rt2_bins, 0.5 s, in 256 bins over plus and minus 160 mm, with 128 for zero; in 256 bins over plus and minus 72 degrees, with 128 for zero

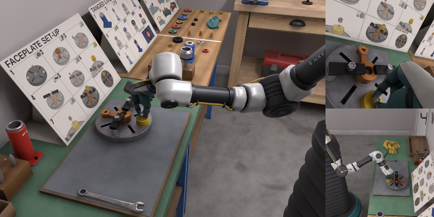R 442 -479 75, 0 -1 -100, 44 -90 1, 0, tips 9 36 124, 17 55 125, 6 45 63, -10 43 55, -22 42 50. Base. Camera 520 268 633, -15 -80 -58, -98 19 0

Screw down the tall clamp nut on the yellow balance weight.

0 128 127 132 128 128 131 237 112 93 144 122 160 143 128 128 129 128 128 128 128 128 128 128 128 128
